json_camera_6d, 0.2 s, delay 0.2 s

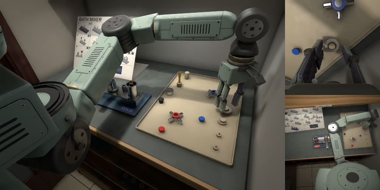R 288 25 530, 9 80 59, 97 -20 11, 45. Base. Camera 403, -9 -80 -59
{"arm": {"position": [0.288, 0.025, 0.530], "rotation": [-0.207, -0.563, 0.800, 0.974, -0.195, 0.114], "gripper": 0.045}, "base": [0.000, 0.000, 0.000]}

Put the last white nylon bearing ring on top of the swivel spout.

{"arm": {"position": [0.289, 0.035, 0.538], "rotation": [-0.206, -0.563, 0.800, 0.974, -0.195, 0.114], "gripper": 0.045}, "base": [0.000, 0.000, 0.000]}
